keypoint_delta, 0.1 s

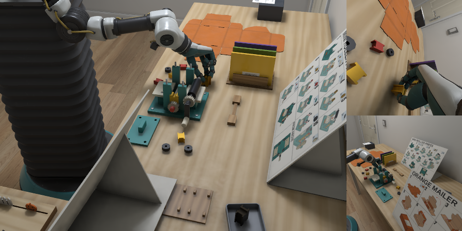R 105 688 1113, 38 87 -32, 64 0 77, 17, tips 15 29 125, 24 61 126, 6 61 126, -10 40 66, -22 39 59. Base. Camera 720, -1 61 79, 100 1 0

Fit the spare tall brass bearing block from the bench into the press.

R500495500510500512489500486t501517494i499494497m500493496r500500498l501500497 B500500500
